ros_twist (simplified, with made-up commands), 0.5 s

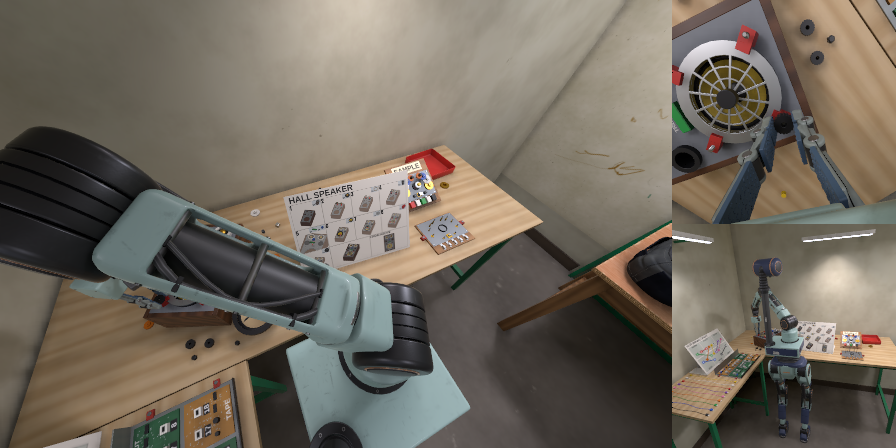R 380 459 953, 0 0 -100, -88 48 0, 23. Base. Head -24 52. Camera -11 105 1549, 56 -25 -79, -41 -91 0

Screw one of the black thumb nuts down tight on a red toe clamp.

twist: {linear: {x: 0.000, y: -0.001, z: 0.000}, angular: {x: 0.01, y: 0.00, z: -0.01}}
gripper: {position: 0.038}
cmd_vel: {linear: {x: 0.000, y: 0.000}, angular: {z: 0.000}}
head: {pan: 0.00, tilt: 0.00}
